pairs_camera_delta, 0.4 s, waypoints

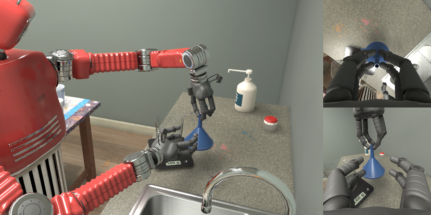R 86 103 1106, 68 -33 65, 73 31 -60, 60, tips 18 -38 147, 18 38 147, -18 38 147, -18 -38 147. L 162 25 1181, 19 83 52, 36 43 -83, 2, tips 19 9 145, 18 -9 145, -18 -14 147, -18 14 147. Camera 794, 0 -89 -45

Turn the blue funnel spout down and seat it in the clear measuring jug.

R: position x=+0 y=+0 z=+0 grip=+1 thumb thumb_x=+0 thumb_y=+0 thumb_z=+0 index index_x=+0 index_y=+0 index_z=+0 middle middle_x=+0 middle_y=+0 middle_z=+0 ring ring_x=+0 ring_y=+0 ring_z=+0 | L: position x=-14 y=+11 z=-50 rotation rx=-0.2 ry=-0.1 rz=+0.1 grip=-2 thumb thumb_x=+0 thumb_y=-5 thumb_z=-3 index index_x=+0 index_y=+8 index_z=-3 middle middle_x=+0 middle_y=+13 middle_z=-6 ring ring_x=+0 ring_y=-13 ring_z=-6
